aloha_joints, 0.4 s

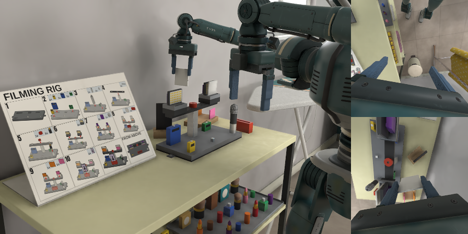R joints 72 107 -57 83 -86 103 -65, 249 -661 279, 5 -1 -100, 68 -73 4, 58. L joints 113 12 -89 88 -67 96 -103, 416 -12 323, 0 0 -100, 0 100 0, 110. Torso joints 487. Base. Camera 973 662 534, -45 -85 -29, -89 46 1
[1.979, 0.209, -1.556, 1.529, -1.174, 1.683, -1.796, 1.00, 1.263, 1.873, -0.999, 1.447, -1.505, 1.804, -1.140, 0.53, 0.487, 0.000, 0.000, 0.000]

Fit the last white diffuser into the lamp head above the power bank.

[1.983, 0.207, -1.553, 1.523, -1.170, 1.688, -1.799, 1.00, 1.285, 1.835, -0.943, 1.558, -1.486, 1.828, -1.300, 0.51, 0.484, 0.000, 0.000, 0.000]
